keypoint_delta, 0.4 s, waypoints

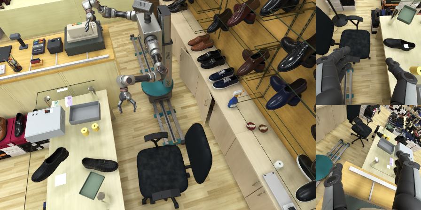R -637 1064 1652, 27 59 -76, -71 -41 -57, 126, tips 0 -75 145, 23 74 147, 0 74 147, -23 74 147. L -288 1257 860, 11 77 -63, -99 3 -13, 86, tips 0 53 145, 23 -51 147, 0 -51 147, -23 -51 147. Base. Camera 1631, -4 81 58, 100 5 0

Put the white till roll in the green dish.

R500500500 L581486470566513493537517590t500500500i500500500m500500500r500500500
